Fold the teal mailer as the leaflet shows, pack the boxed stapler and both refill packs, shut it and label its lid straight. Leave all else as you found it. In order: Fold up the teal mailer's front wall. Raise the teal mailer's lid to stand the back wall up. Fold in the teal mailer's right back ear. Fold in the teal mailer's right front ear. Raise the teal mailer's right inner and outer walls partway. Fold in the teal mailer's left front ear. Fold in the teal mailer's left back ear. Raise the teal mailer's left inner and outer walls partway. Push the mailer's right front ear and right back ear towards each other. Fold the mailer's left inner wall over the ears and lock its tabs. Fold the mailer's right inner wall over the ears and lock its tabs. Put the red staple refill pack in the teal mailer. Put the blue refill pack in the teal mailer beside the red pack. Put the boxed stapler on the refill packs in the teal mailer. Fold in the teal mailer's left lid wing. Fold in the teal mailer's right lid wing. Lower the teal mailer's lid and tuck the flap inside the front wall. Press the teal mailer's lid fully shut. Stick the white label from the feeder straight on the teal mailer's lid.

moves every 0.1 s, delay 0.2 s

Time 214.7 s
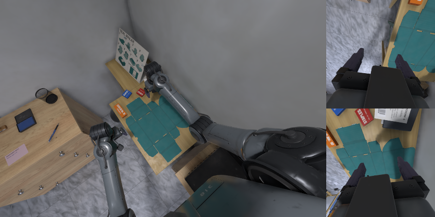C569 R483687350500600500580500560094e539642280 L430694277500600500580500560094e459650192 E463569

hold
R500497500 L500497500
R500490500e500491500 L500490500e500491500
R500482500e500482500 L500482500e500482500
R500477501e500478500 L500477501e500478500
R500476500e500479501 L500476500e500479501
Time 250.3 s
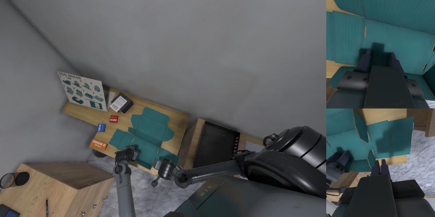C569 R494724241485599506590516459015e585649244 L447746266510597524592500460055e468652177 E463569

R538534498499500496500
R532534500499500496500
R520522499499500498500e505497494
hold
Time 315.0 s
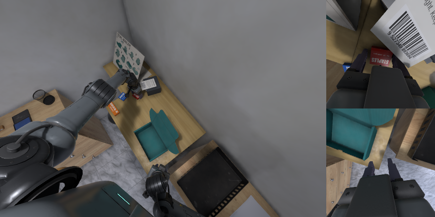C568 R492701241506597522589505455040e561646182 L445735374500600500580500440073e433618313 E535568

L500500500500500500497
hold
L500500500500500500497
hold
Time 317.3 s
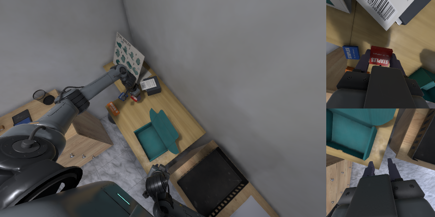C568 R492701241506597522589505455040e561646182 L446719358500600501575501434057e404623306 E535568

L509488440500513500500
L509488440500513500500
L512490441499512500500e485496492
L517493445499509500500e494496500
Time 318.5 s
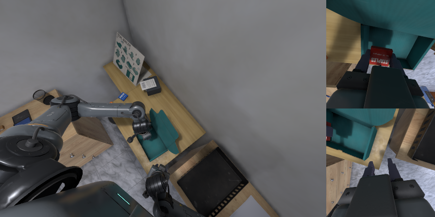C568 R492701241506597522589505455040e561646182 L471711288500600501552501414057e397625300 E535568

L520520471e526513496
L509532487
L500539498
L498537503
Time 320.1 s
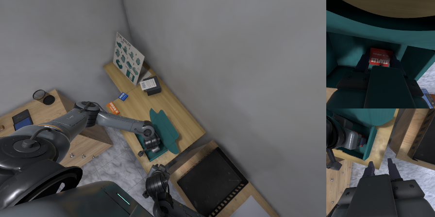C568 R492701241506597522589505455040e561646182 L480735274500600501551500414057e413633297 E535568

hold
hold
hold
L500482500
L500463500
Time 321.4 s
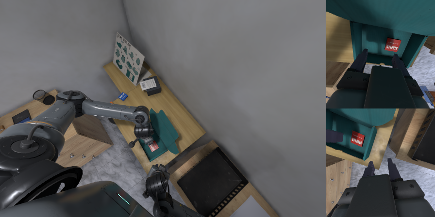C568 R492701241506597522589505455040e561646182 L470710287500600500551500414073e401622304 E535568

L471497545
L471497544
L471497544500501500500
L471499544500504500503
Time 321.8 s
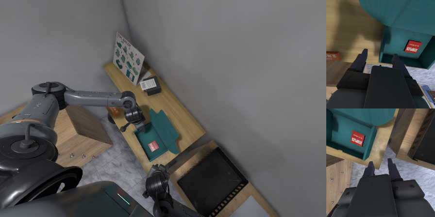C568 R492701241506597522589505455040e561646182 L457709306500600500551500414073e388611307 E535568

L471504544501512500500
L472508544501520500506
L472511543500524500500e500491505
L472512543500526500503
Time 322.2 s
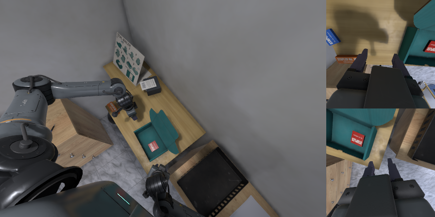C568 R492701241506597522589505455040e561646182 L444709326500600500543500410073e382603308 E535568

L472513543501527500500
L473513542501527500503
L473513543500527501500
L472512543500526501503
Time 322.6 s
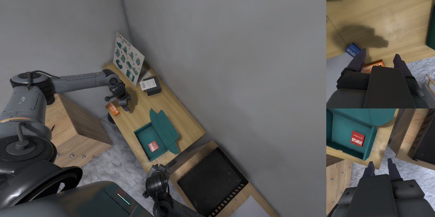C568 R492701241506597522589505455040e561646182 L432714346501600500506500400082e383601310 E535568

L473513543501527500500
L474512540501525500500
L483507525501515500500
hold
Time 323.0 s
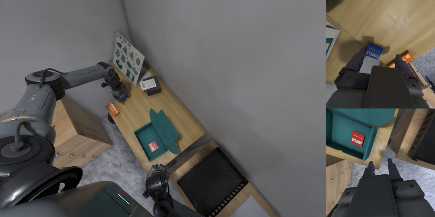C568 R492701241506597522589505455040e561646182 L420720365501600500465500406088e392604314 E535568

L498501500500501501500
hold
hold
hold
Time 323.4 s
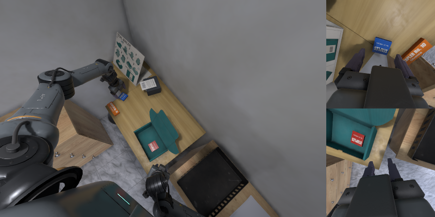C568 R492701241506597522589505455040e561646182 L416722371501600500453501412088e398606316 E535568

hold
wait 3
L501517498500504500497
L502534497500508500500
L504534496500507500500
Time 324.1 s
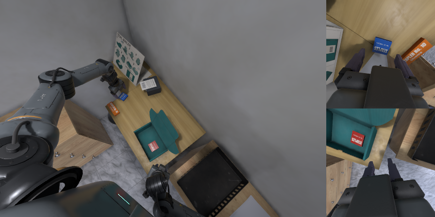C568 R492701241506597522589505455040e561646182 L416722371500600500453500412088e399606316 E535568

L502523499
L499511501
L499503501500501500500
hold
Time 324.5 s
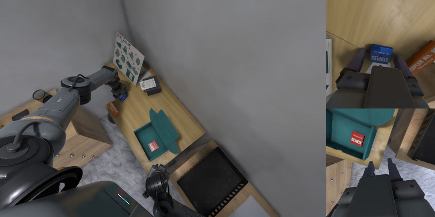C568 R492701241506597522589505455040e561646182 L417735370501600500446501416085e413615314 E535568

L501500500500500500497
hold
L500500500500500500497
hold
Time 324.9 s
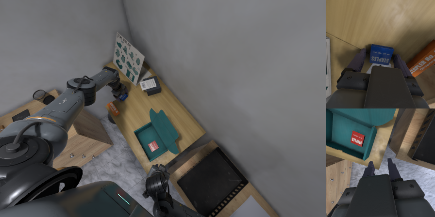C568 R492701241506597522589505455040e561646182 L417735370501600500445501417082e415616314 E535568

L500500500500500500497
hold
L500500500500500500497
hold
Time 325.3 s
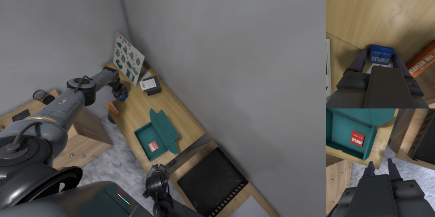C568 R492701241506597522589505455040e561646182 L417735370501600500445501417076e415616314 E535568

L500500500500500500497
hold
L500500500500500500497
hold
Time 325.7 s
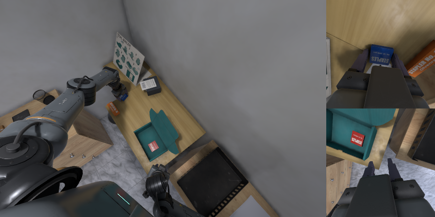C568 R492701241506597522589505455040e561646182 L417735370501600500445501417070e415616314 E535568

L500500500500500500497
hold
L500500500500500500497
hold
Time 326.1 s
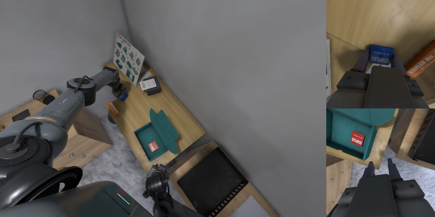C568 R492701241506597522589505455040e561646182 L417735370501600500445501417064e415616314 E535568

L500500500500500500497
hold
L500500500500500500497
hold
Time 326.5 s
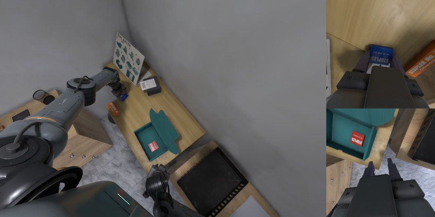C568 R492701241506597522589505455040e561646182 L417735370501600500445501417058e415616314 E535568

L500500500500500500497
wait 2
L501488496
L503474494
L506467489500501501500
L517469477500504500500
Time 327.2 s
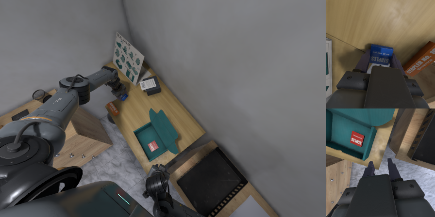C568 R493701241506597522589505455040e561646182 L417732369501600500445500417057e410614314 E535568

L525474464500507500500
L529481455500510500497
L533487451500513499500
L535489449499514499500
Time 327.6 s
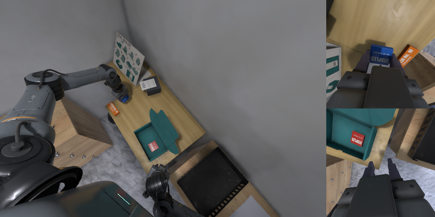C568 R492701241506597522589505455040e561646182 L425719357499600501439500421057e390604313 E535568

L535489449499514500500
L534489449499513500500
L534490449499512500500
L534492450500511500500
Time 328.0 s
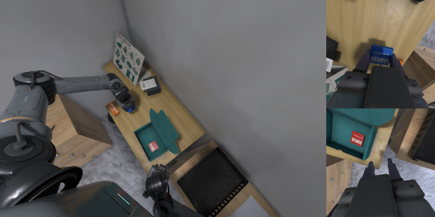C568 R492701241506597522589505455040e561646182 L438715338500600501425501434057e384601310 E535568

L533494452500509500500
L531497454499505500500
L531500457499502500500
L531502457500501500500
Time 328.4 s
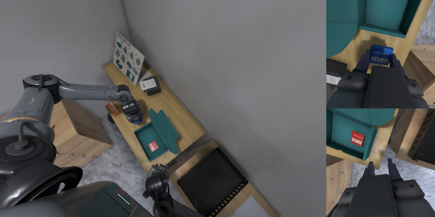C568 R492701241506597522589505455040e561646182 L454711313500600501415500448057e388605310 E535568

L530505458
L527510461
L520520472
L509533488e513515493
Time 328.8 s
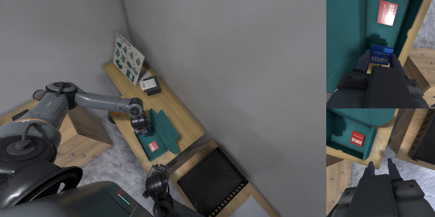C568 R492701241506597522589505455040e561646182 L466712296500600501414500449057e398615309 E535568

L500539499
L498536504
L499529503
L499522501
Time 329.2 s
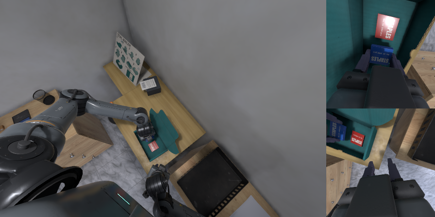C568 R492701241506597522589505455040e561646182 L471726289500600501414500449057e405623306 E535568

L500514501
hold
hold
hold
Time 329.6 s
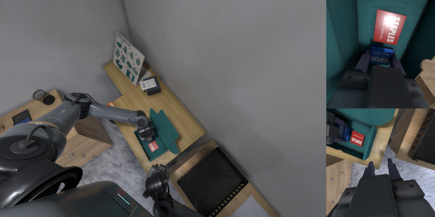C568 R492701241506597522589505455040e561646182 L471735290500600500414500449057e407626303 E535568

L500500500
hold
hold
hold
L500500500500500500510
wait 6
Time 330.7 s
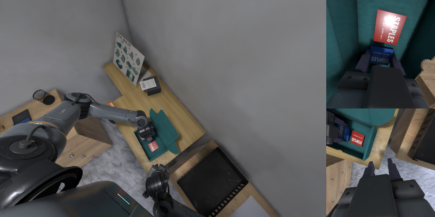C568 R492701241506597522589505455040e561646182 L471735290500600500414500449064e406626303 E535568

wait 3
L500482500500500500503
L499463500
L497453502
L493452504
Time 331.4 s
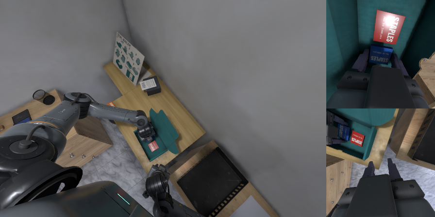C568 R492701241506597522589505455040e561646182 L471732289500600500414500449067e405625304 E535568

L485463517500500500503
L476478533
L470488541
L470493542
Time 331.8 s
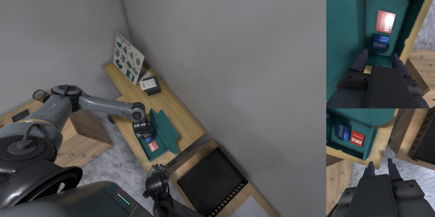C568 R493701241506597522589505455040e561646182 L468713293501600501414501449070e399617308 E535568

L471495543
L470496543
L466499539500499500500
L462504534500498500500
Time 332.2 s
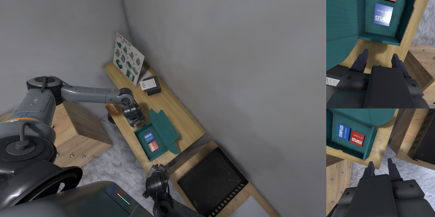C568 R492701241506597522589505455040e561646182 L454709311500600501414500449070e388606310 E535568

L458509528500496500500
L455512523500496500503
L454514521500496500500
L454515521500495500500
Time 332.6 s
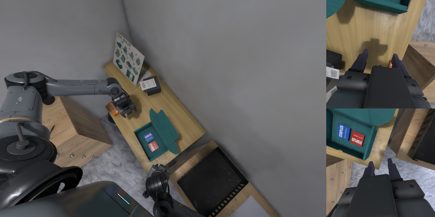C568 R492701241506597522589505455040e561646182 L438710327500600500416500446070e379598308 E535568

L454514521501495500500
L454514520501495500504
L454514520500496500500e497497499
L457513519500496500500e500499500
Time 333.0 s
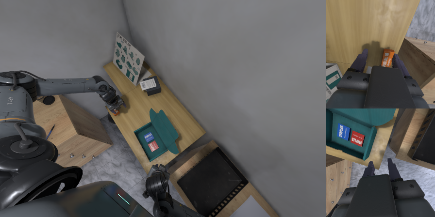C568 R492701241506597522589505455040e561646182 L417717336500600500420500440073e374595305 E535568

L474507513
L492503503
hold
hold
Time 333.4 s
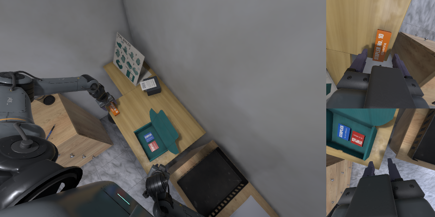C568 R492701241506597522589505455040e561646182 L400722344500600500423501436074e373594305 E535568

hold
hold
hold
hold
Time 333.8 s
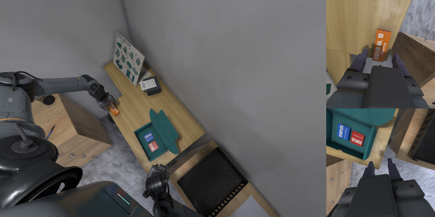C568 R492701241506597522589505455040e561646182 L400722344500600501423501436074e373595305 E535568

hold
L502513500
L503525499500501500500
L504526497500502500500
L502521498
L501516500
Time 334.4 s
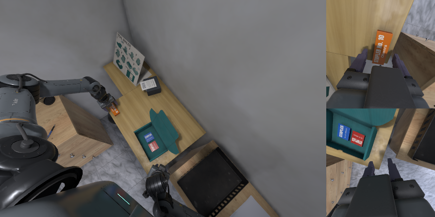C568 R492701241506597522589505455040e561646182 L401726344500600501423501436074e376599305 E535568

L501512500
L500507500
hold
hold
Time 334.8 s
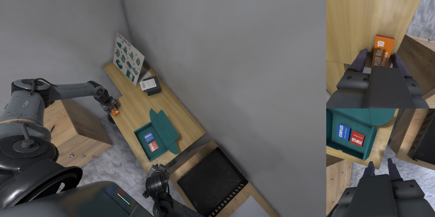C568 R492701241506597522589505455040e561646182 L402735343500600500422500437074e380605305 E535568

L500500501500500500497
hold
hold
hold
hold
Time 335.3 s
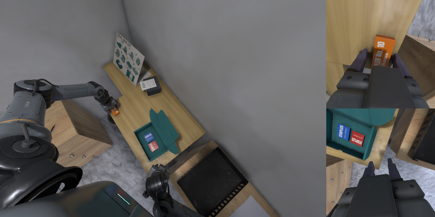C568 R492701241506597522589505455040e561646182 L402736343500600500422500437074e380605305 E535568

L500499500500500500497
hold
L500500500500500500497
hold
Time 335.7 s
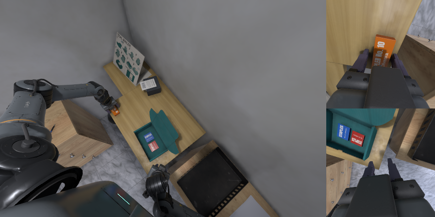C568 R492701241506597522589505455040e561646182 L402736343500600500422500437068e380605305 E535568

L500500500500500500497
hold
L500500500500500500497
hold
